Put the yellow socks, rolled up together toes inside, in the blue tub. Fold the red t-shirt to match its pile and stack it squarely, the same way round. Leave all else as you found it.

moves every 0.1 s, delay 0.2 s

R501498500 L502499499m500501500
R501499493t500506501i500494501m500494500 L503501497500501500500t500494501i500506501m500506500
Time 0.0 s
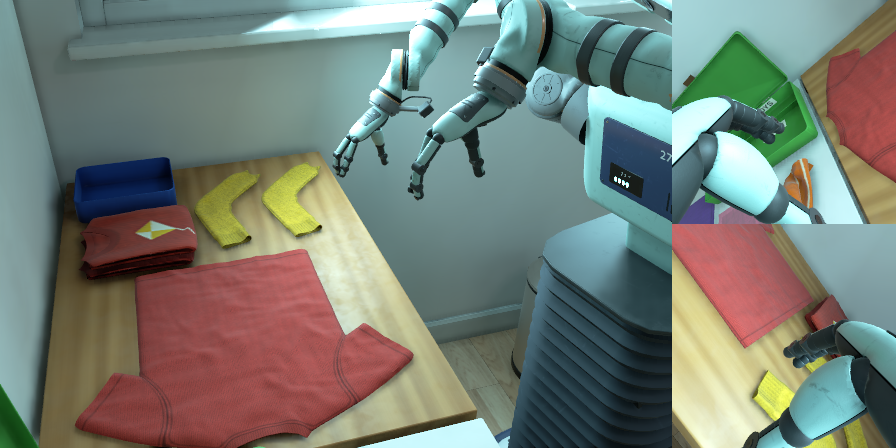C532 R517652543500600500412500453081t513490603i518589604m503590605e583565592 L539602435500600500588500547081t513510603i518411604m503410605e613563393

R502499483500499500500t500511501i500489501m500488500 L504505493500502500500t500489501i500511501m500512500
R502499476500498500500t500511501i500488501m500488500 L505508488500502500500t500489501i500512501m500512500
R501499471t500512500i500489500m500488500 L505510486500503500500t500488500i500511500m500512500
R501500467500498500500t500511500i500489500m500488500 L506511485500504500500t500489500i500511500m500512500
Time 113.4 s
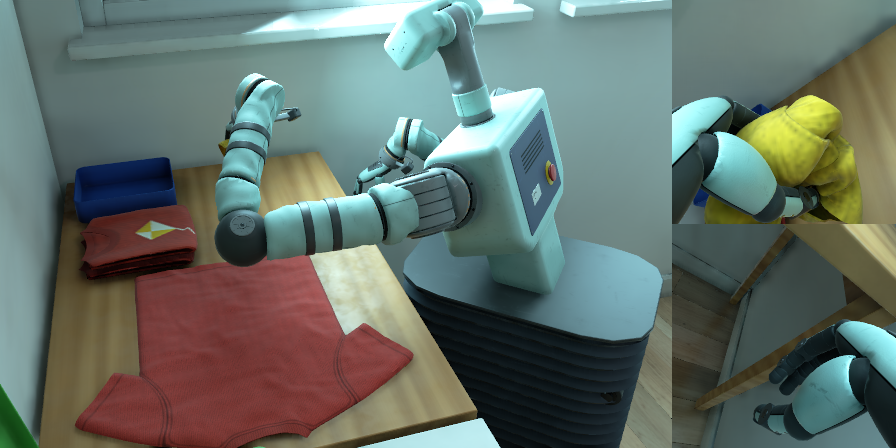C532 R525713609508600496401509514019t513524605i518556605m504555605e599705641 L454656557495600506562508422021t513483605i518448605m504449605e467647470

R501503500e499504499
hold
hold
R500499499
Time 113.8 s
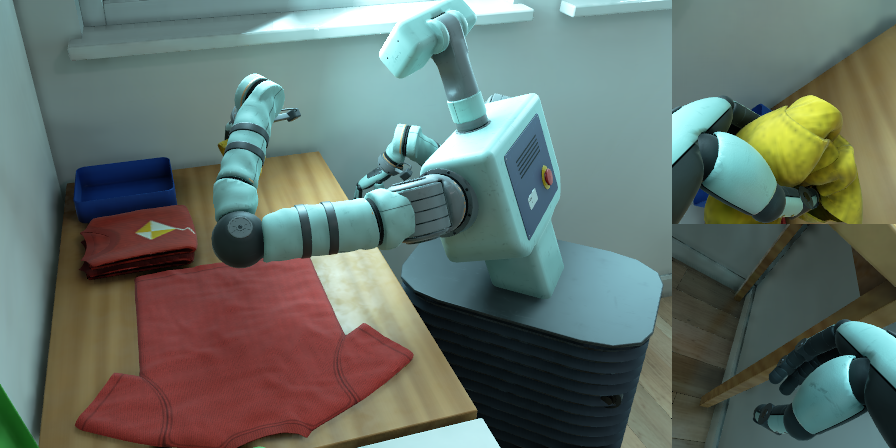C532 R526717609510599495401510514019t513524605i518556605m504555605e599709641 L454656557495600506563508422021t513483605i518448605m504449605e466648471

hold
hold
hold
L485499507500499500500
L468500515501497500500
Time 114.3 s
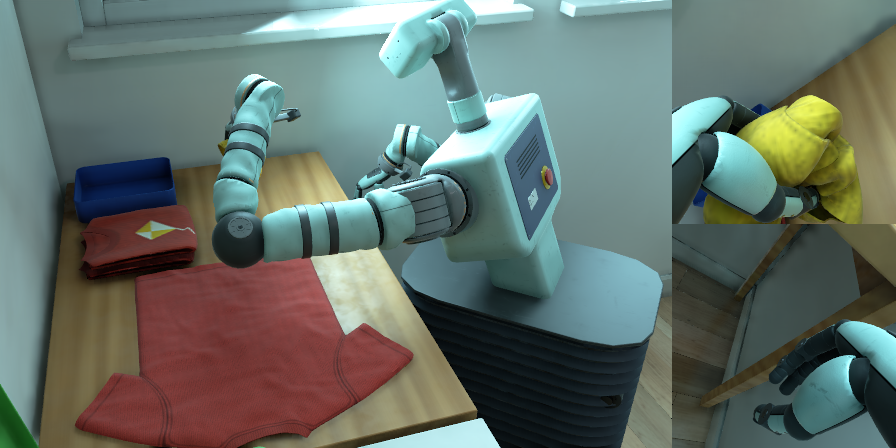C532 R525717609510599495402510514019t513524605i518556605m504555605e599709641 L454656557495600506562508422021t513483605i518448605m504449605e466648471

L461501518501496501500
L462501516501497502500
L464501514501497502500
L465502513501497502500
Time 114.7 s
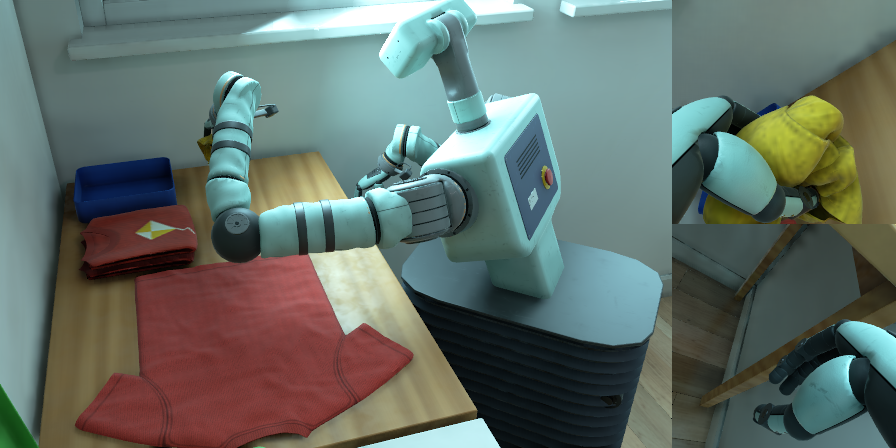C532 R525717609510599495402510514019t513524605i518556605m504555605e599709641 L440657563495600506565508425021t513483605i518448605m504449605e464651478

L466502511501497501500
L467503509501497501500e500507523
L469503508
L470504507500498501500
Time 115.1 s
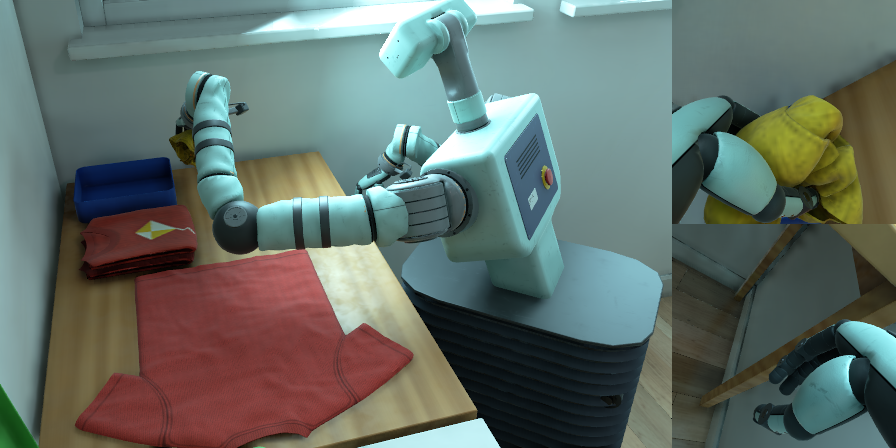C532 R525717609510599495402510514019t513524605i518556605m504555605e599709641 L423658569494600507569509428021t513483605i518448605m504449605e463653489

L470506506500497501500
L471508505
L473509504500498502500
L474510503
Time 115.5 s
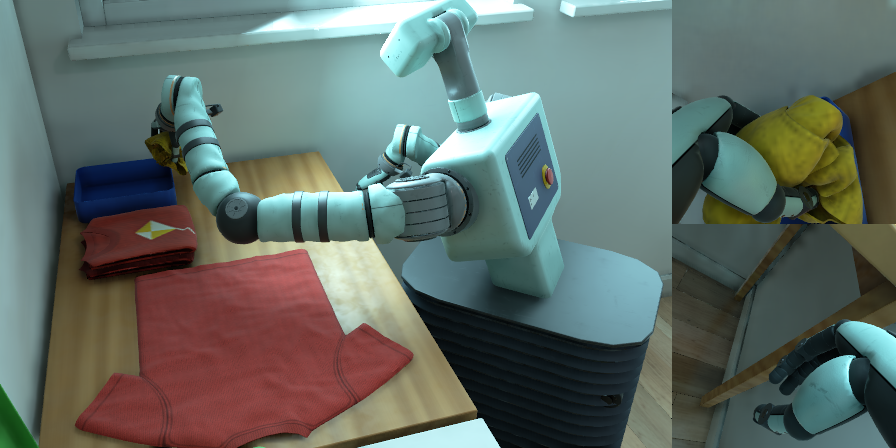C532 R525717609510599495402510514019t513524605i518556605m504555605e599709641 L409661572494600507571509430021t513483605i518448605m504449605e464653497

L474511501501498501500
L477510500501498501500
L487506499
L496501499
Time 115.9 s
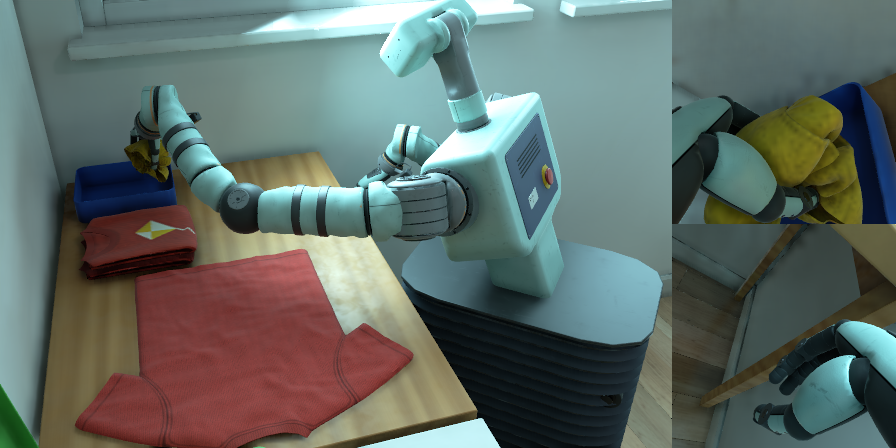C532 R525717609510599495402510514019t513524605i518556605m504555605e599709641 L399666573494600507572509431021t513483605i518448605m504449605e464652502

hold
hold
hold
hold
L499506500501499501500
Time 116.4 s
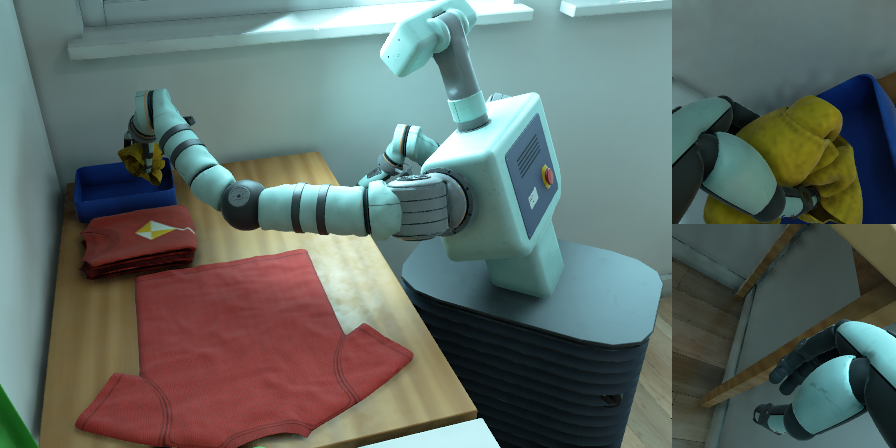C532 R526717609510599495402510514019t513524605i518556605m504555605e599709641 L397668573493599507572510432021t513483605i518448605m504449605e464652504

L498514500501498502500
L497517501502498502500
L497516501502498502500
L497514501
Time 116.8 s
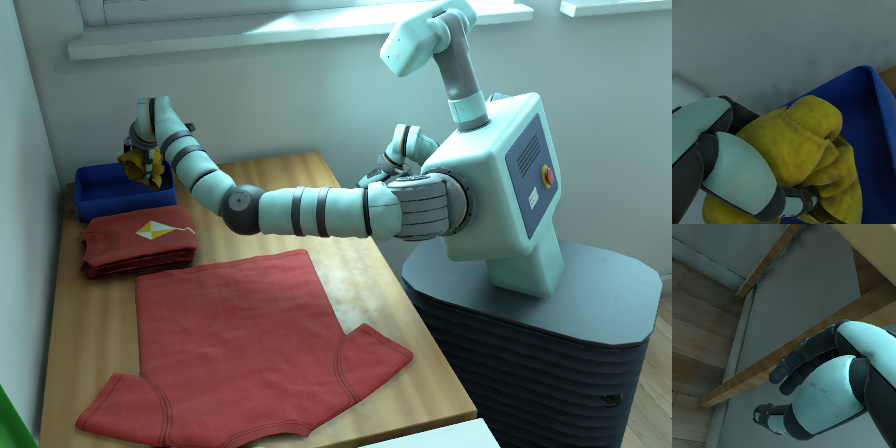C532 R526717609510599495402510514019t513524605i518556605m504555605e599709641 L395672573491599508574512433021t513483605i518448605m504449605e464654504

L497512502501499501500
L497511502502500502500
L496511502
L496510503501500501500
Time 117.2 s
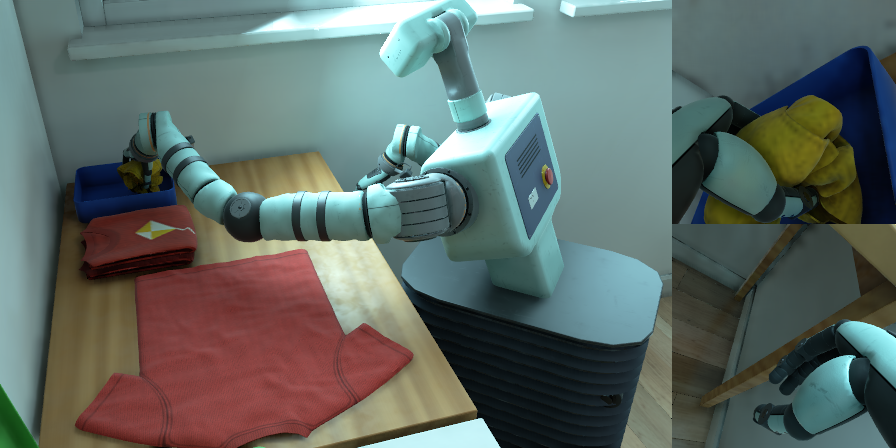C532 R525717609510599495401510514019t513524605i518556605m504555605e599709641 L393679575488599510574516435021t513483605i518448605m504449605e465659504

L496508504501500501500
L496507504501500502500
L496506504
L499503502
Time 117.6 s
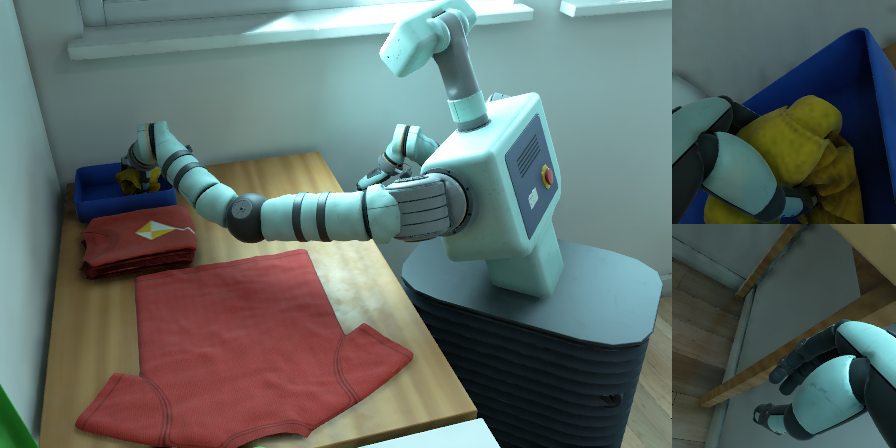C532 R525717609510599495402510514019t513524605i518556605m504555605e599709641 L391684576487598511574517435021t513483605i518448605m504449605e466660506

L501500500
hold
L501499499501499500500i500501500
Lt500499500
hold
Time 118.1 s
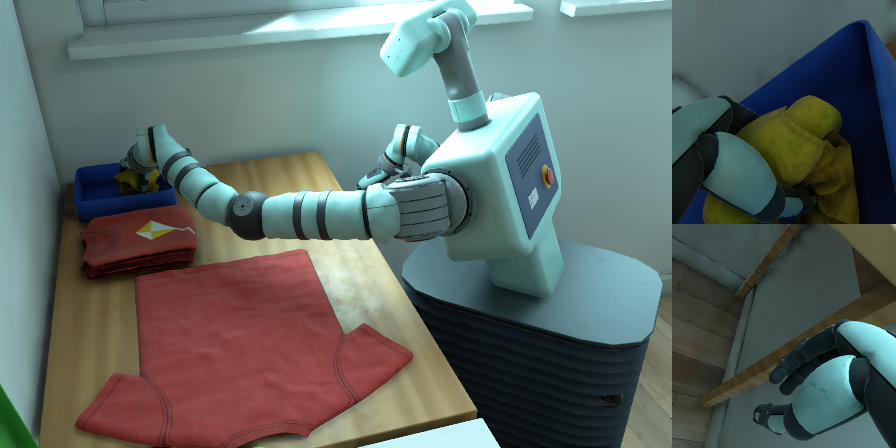C532 R526717609510599495401510514019t513524605i518556605m504555605e599709641 L390685577486598512574518435021t513482605i518448605m504449605e466660508

L502499499
Lt500505501i500492502m500492502
Lt500518502i500476503m500479503
Lt500525500i500469501m500468501
Lt500525497i500473497
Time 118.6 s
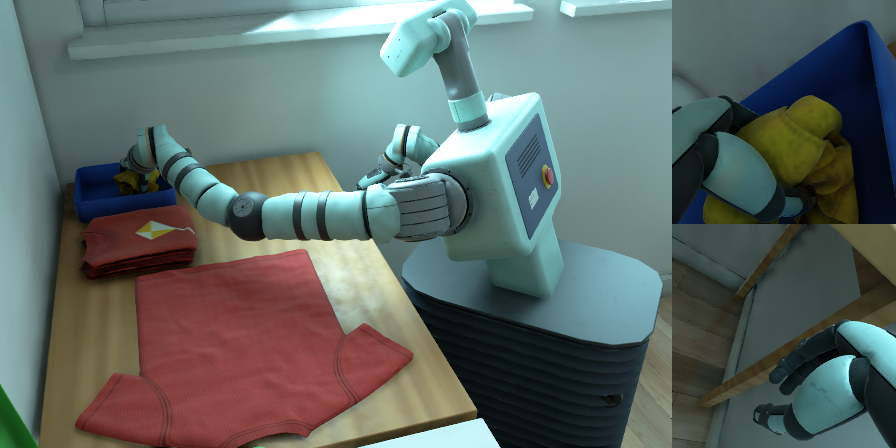C532 R526717609510599495402510514019t513524605i518556605m504555605e599709641 L390685578486598512574519436026t512483605i518444606m504445606e466660508

Lt501521495m500482497
Lt501516495
Lt501512496
hold
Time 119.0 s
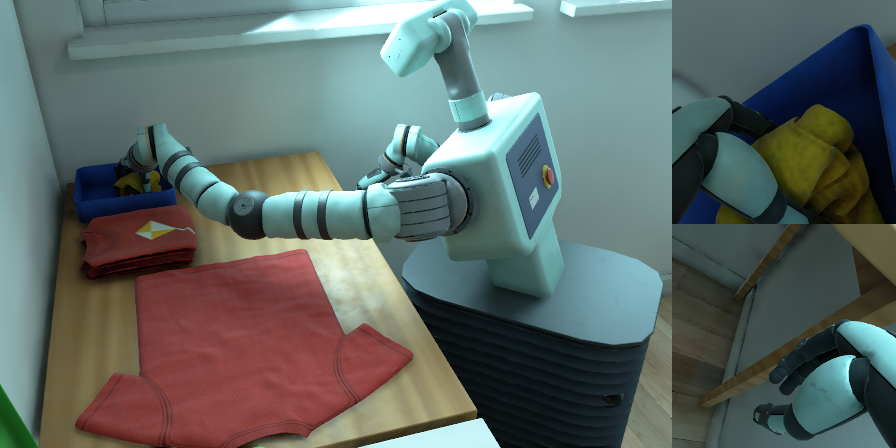C532 R526717609510599495402510514019t513524605i518556605m504555605e599709641 L390685578486598512574518436079t512508603i518417606m504415606e466659508

Lt501503499
Lt501499500
Lt501496501
Lt501494502
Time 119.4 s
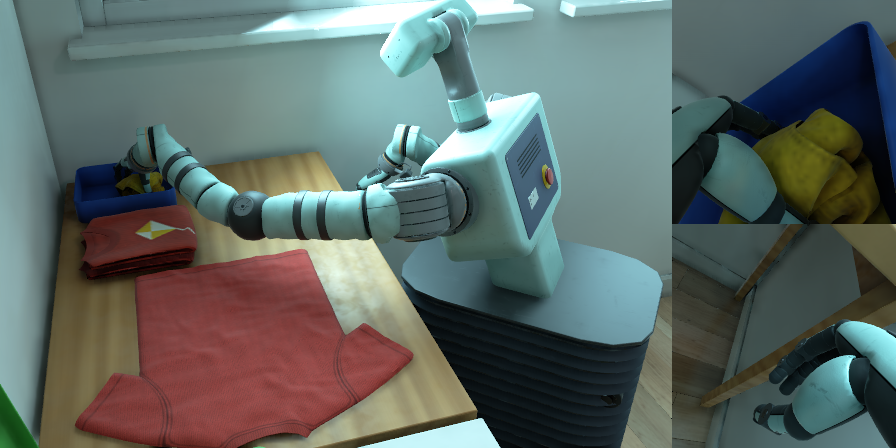C532 R526717609510599495402510514019t513524605i518556605m504555605e599709641 L390685578486598512574518436081t513517601i518416606m504413605e466660508

L501499499t502493503
Lt502493503
Lt502493502
Lt502493501
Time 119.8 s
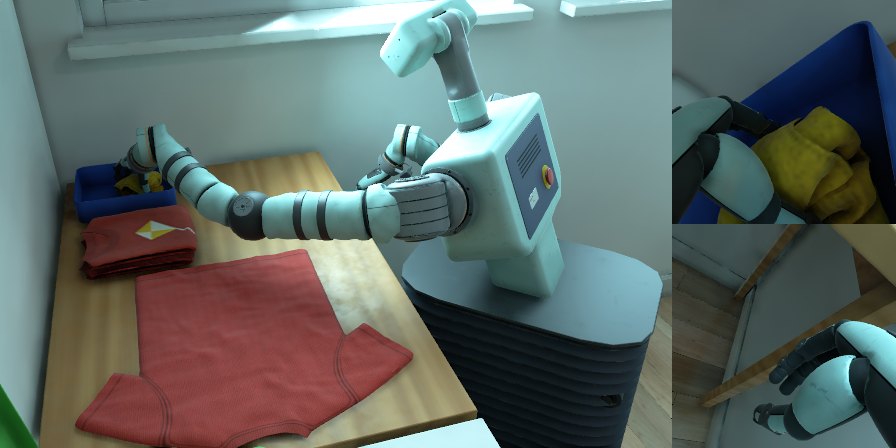C532 R526717609510599495401510514019t513524605i518556605m504555605e599709641 L390685577486598512574518436081t514512602i518416606m504413605e466660508

Lt501494501
Lt502495501
Lt501496501
L501500500t502496501
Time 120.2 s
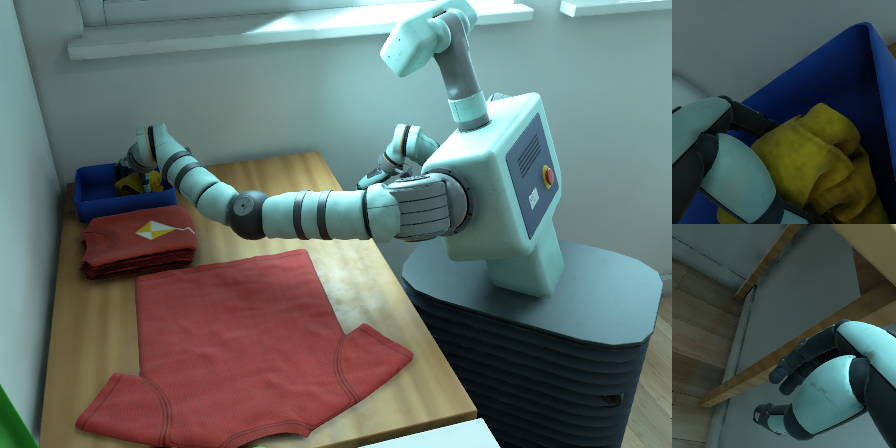C532 R526717609510599495401510514019t513524605i518556605m504555605e599709641 L390685577486598512574518436081t515508603i518416606m504413605e466659508

Lt501495501
L501500499
Lt501496500
L501499499t501498499
Lt500500499
Lt499500500
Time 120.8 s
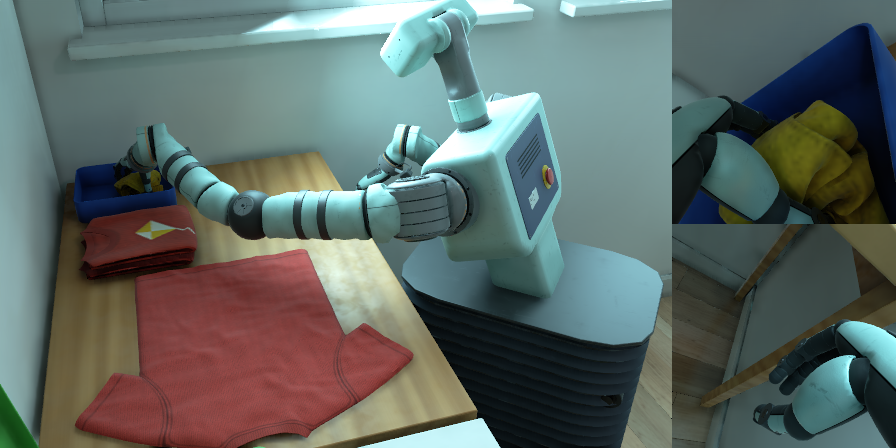C532 R525717609510599495402510514019t513524605i518556605m504555605e599709641 L390685578486598512574518436078t517504603i518415606m504413605e466659508

hold
Lt497505500i499500500m500502500
Lt497500501i500504501m500504501
Lt498494502i500508502m500506501
hold
Lt499489503i500508500m500508500
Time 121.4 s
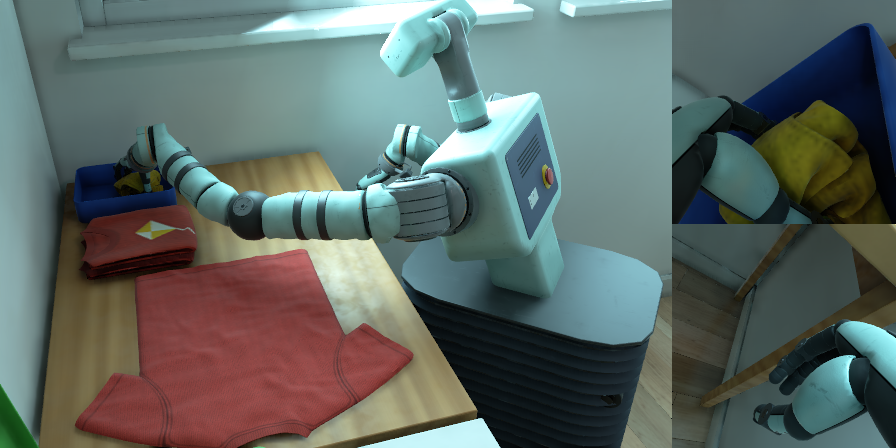C532 R526717609510599495401510514019t513524605i518556605m504555605e599709641 L390684578486598512574518436077t514507604i517418606m504415605e466659508

Lt499495502i500503499
Lt499499500i500500498m500503499
Lt499502500
Lt500503499
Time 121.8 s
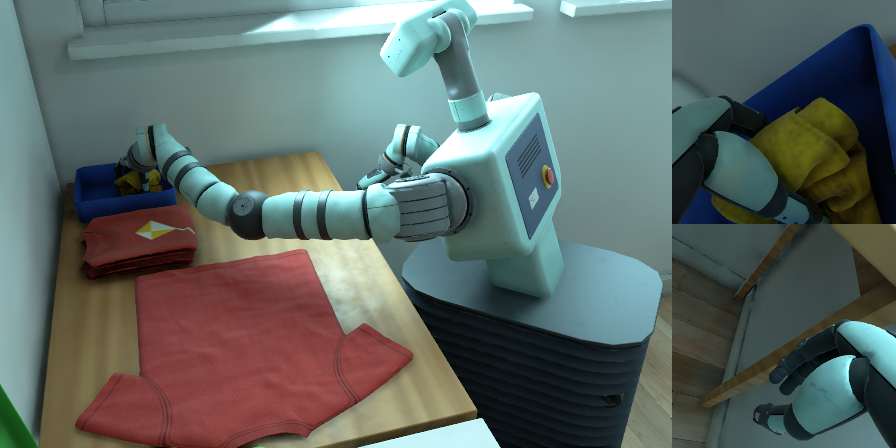C532 R526717609510599495401510514019t513524605i518556605m504555605e599709641 L390684577486598512574518436062t513500606i518427607m504423606e466659508

Lm500501500
Lm500501500
Lt500502499i500499499
hold
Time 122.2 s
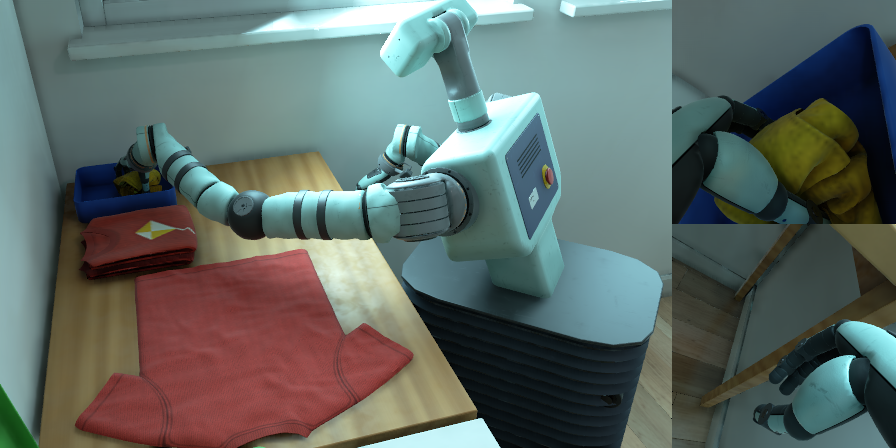C532 R526717609510599495402510514019t513524605i518556605m504555605e599709641 L390684578486598512574518436065t513501606i518424606m504423605e466659508

Lm500501500
Li500500501
L502499498499500500500t500503499i500497500m500498500
L503498498499500499500t500507499i500491500m500490500
L503496498499501498500t500510498i500487498m500485499
L503495498499501498500t500509498i500488498m500487499
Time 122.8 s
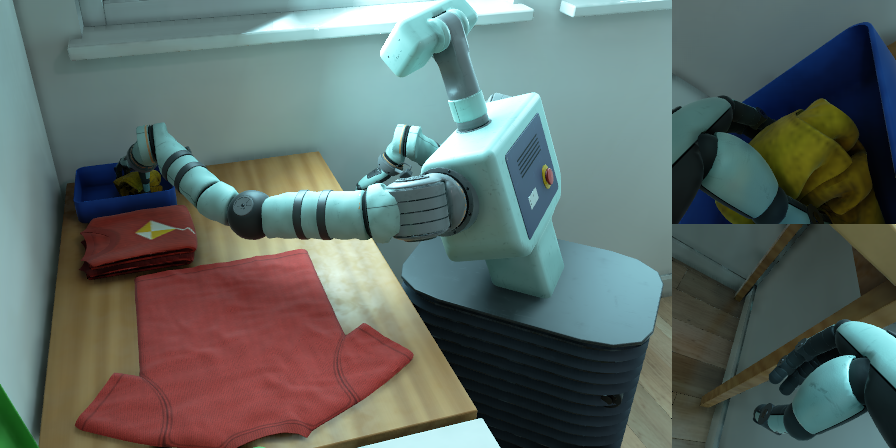C532 R526717609510599495402510514019t513524605i518556605m504555605e599709641 L390684577487599511574517435068t513503605i518422605m504423605e466659508

L503494498499500499500
L503493498499499499500t500502499
L503492498499500499500
L503492498499500499500
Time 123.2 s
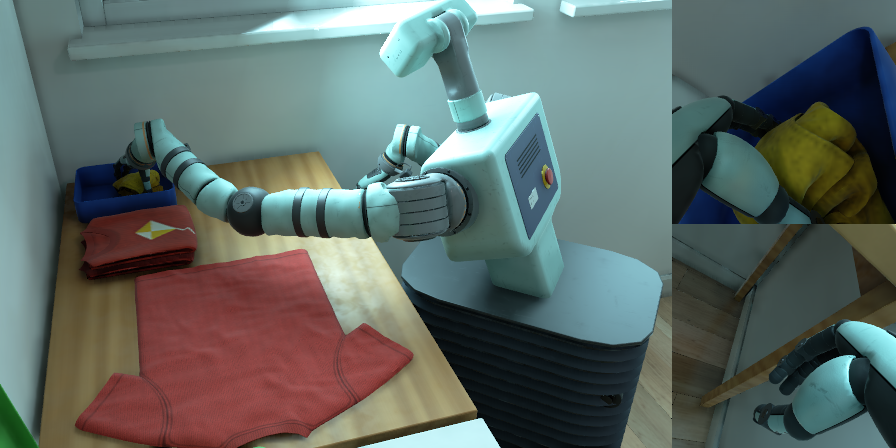C532 R525717609510599495401510514019t513524605i518556605m504555605e599709641 L390683577489599510574514435081t513512603i518408603m504409604e466658509

L503491498498500499500
L503490499
L503489499499500499500
L502488498499500498500
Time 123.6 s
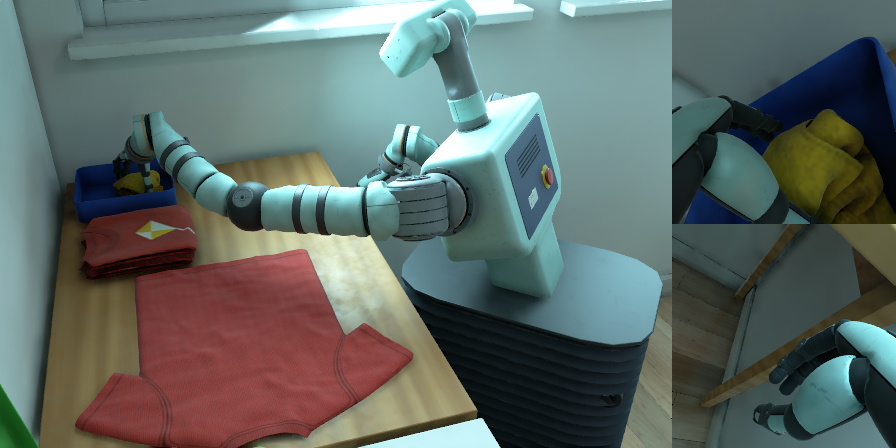C532 R525717609510599495402510514019t513524605i518556605m504555605e599709641 L391680576491599507575512434081t513513602i518408603m504408604e466656510

L503486498
L504485497
L503483497500499500500
L503482498499498499500
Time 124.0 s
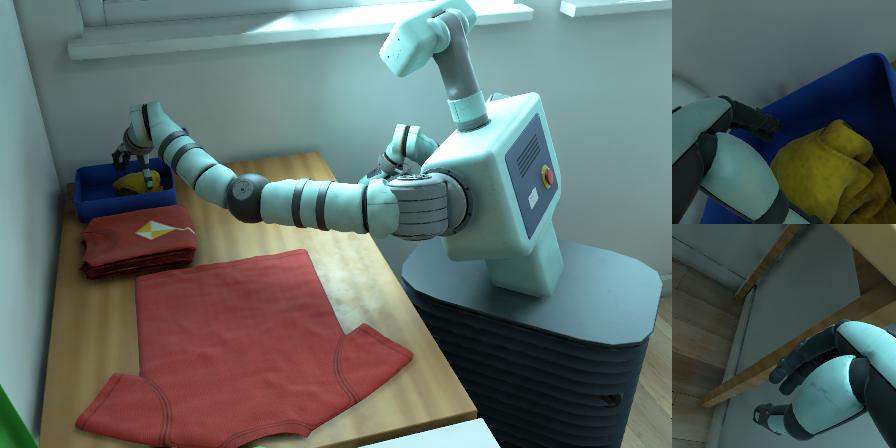C532 R525717609510599495402510514019t513524605i518556605m504555605e599709641 L391675576493600506575510434081t513513602i518408603m504408604e466652511

L504481498499498499500
L505480497500498500500
L504486497
L502494498500499500500
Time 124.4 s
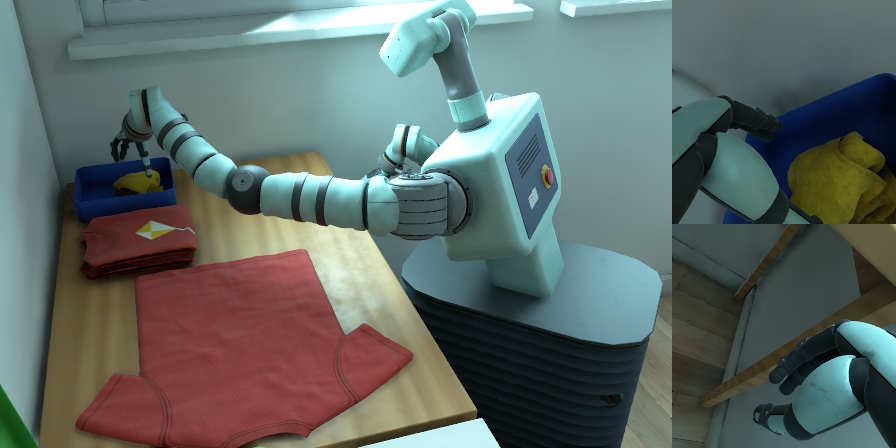C532 R526717609510599495402510514019t513524605i518556605m504555605e599709641 L392668575494600505577508436081t513513602i518408603m504408604e466648512

hold
hold
hold
hold
hold
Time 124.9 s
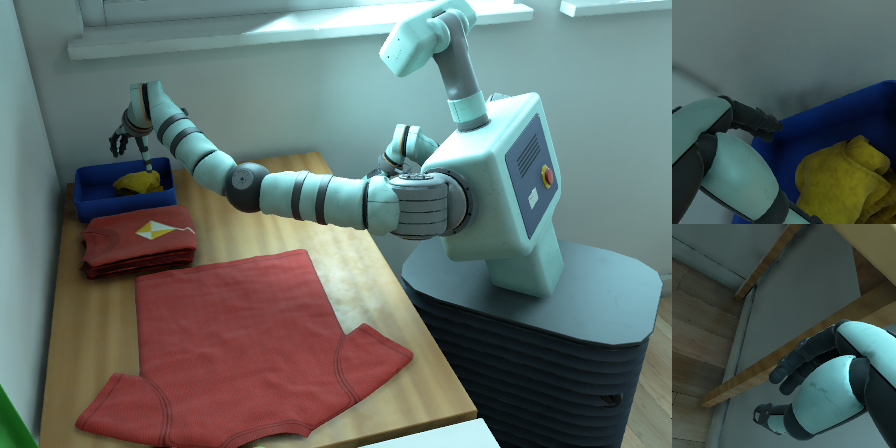C532 R526717609510599495402510514019t513524605i518556605m504555605e599709641 L392665575493600505577508437081t513513602i518408603m504408604e466647511

L503498499
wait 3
Li500501500
Lt500499500m500501500
Lt500499501i500502501m500501501
Lt500498501m500502501
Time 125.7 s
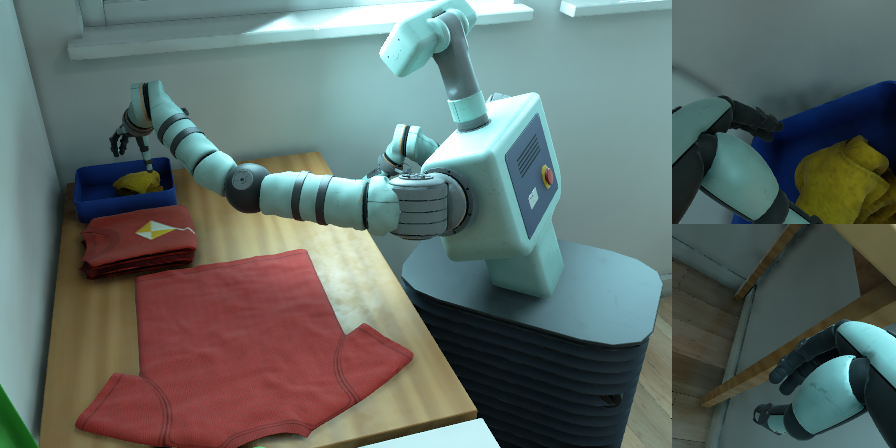C532 R525717609510599495402510514019t513524605i518556605m504555605e599709641 L393665575493600505577508437081t513512602i518410604m504408604e465647511

hold
hold
L502499498
hold
L503497498t500493501i500502501m500502500
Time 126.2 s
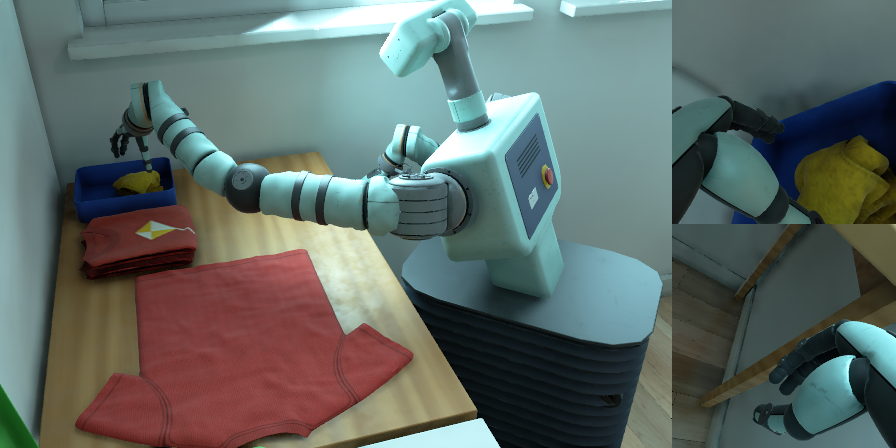C532 R525717609510599495402510514019t513524605i518556605m504555605e599709641 L393665575493600505577508437081t513511603i518411604m504410605e465647511

L511490488500496500500t500488501i500507501m500508500
L521482476500491500500t500485501i500512501m500512500
L527479471500489500500t500487500i500512500m500512500e494506465
L528479471500489499500t500488500i500511500m500512500
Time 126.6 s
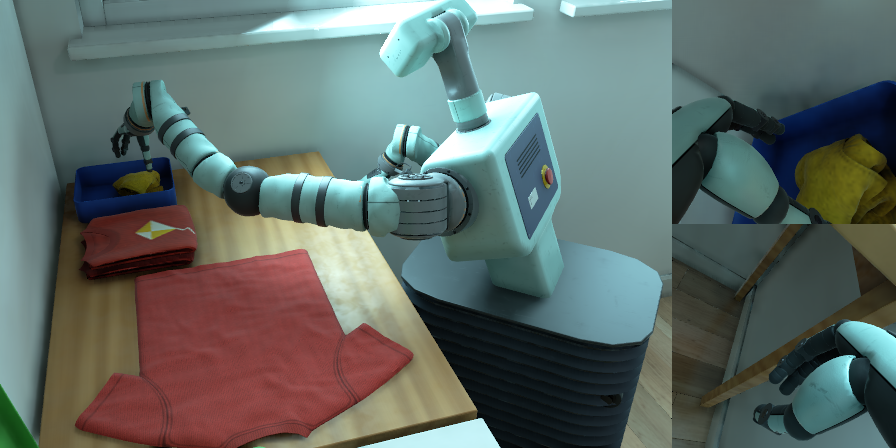C532 R525717609510599495402510514019t513524605i518556605m504555605e599709641 L394664573493600505579508439079t513505604i518414605m504413605e465649508

L527483472500490499500t500488500i500511500m500512500
L527485474500490499500t500487500i500512500m500512500
L528488475499490499500t500495500i500511500m500512500
L528491475499490499500t500497500i500505500m500505500
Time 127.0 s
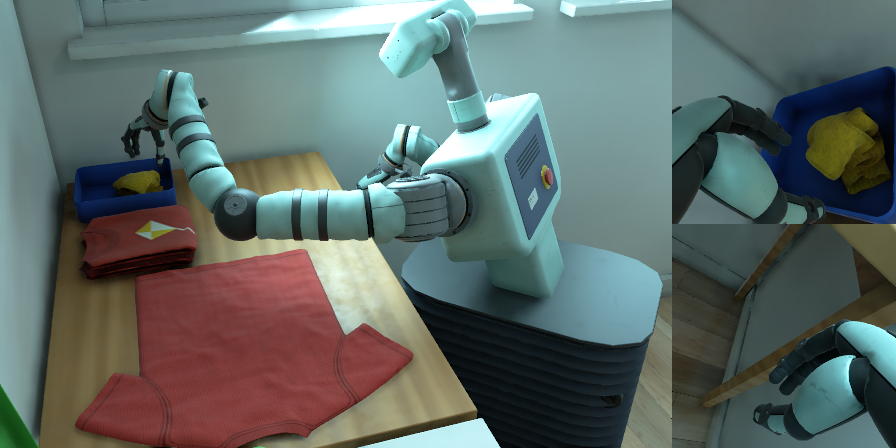C532 R526717609510599495401510514019t513524605i518556605m504555605e599709641 L406656561492600504588509453048t513489605i518429605m504428605e463650492

L528492476500490499500t500497500i500505500m500505500
L529493477500490499500m500504500
L529493477500491500500t500493499i500506499m500503499
L529493478500491500500t500499500i500502500m500501500
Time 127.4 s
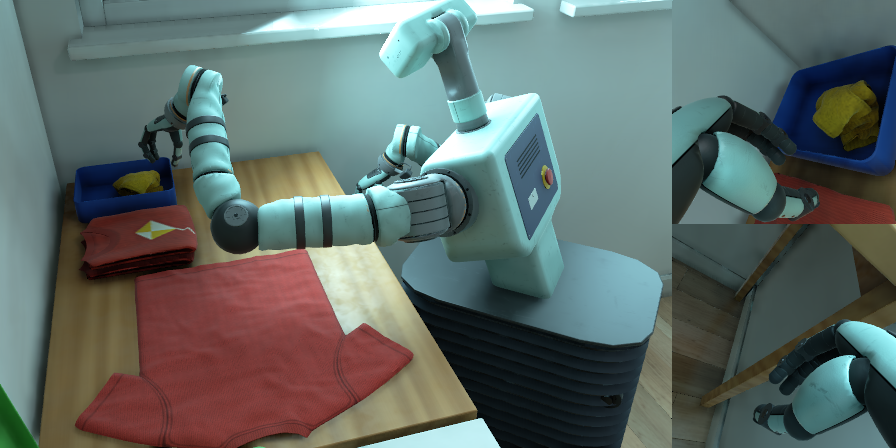C532 R525717609510599495402510514019t513524605i518556605m504555605e599709641 L418652550491600503594509466032t513483605i518438605m504438605e464648480

L530493479499491499500m500501500
L530494480499491499500
L531495480500491500500i500499500
L531495481500491500500
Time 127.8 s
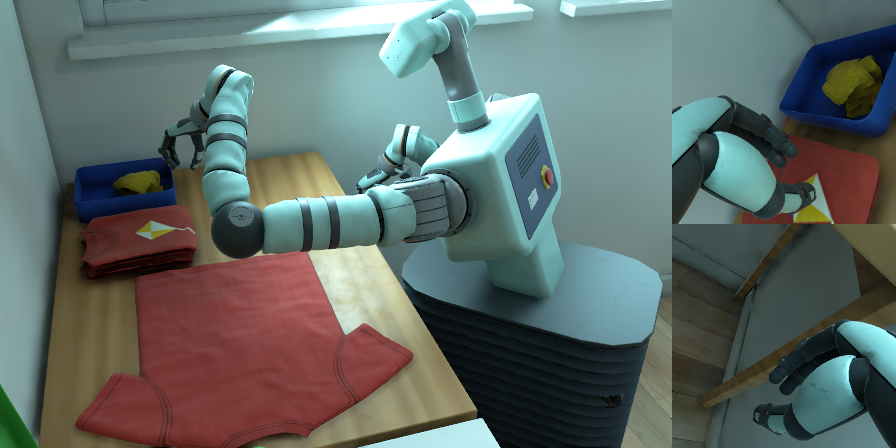C532 R525717609510599495402510514019t513524605i518556605m504555605e599709641 L432650540490600501598510481025t513479604i518442605m504441605e468640467

L531496482500491499500
L530497484500491499500
L519498489
L507498495
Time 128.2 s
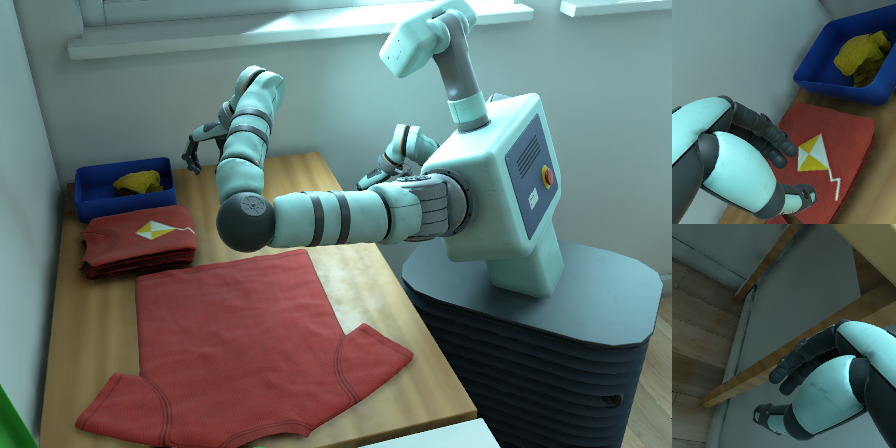C532 R525717609510599495402510514019t513524605i518556605m504555605e599709641 L443649533489599501599511493026t513480605i518441605m504442605e471633460

hold
L501498500
hold
R501493500e500488509 L503492500e501493501
